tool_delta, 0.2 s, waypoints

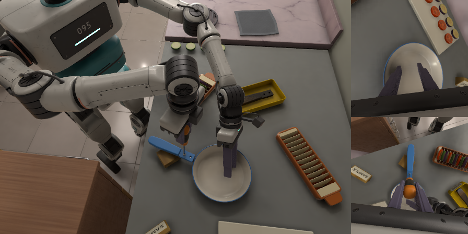R -3 589 285, 0 100 1, 52 -1 85, 28. L 152 764 237, 5 81 -59, -45 -51 -74, 48. Base. Camera 798, -4 86 50, 100 4 0

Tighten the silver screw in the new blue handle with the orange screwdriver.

R497498510500501522472 L496494506501498499501 B500500500
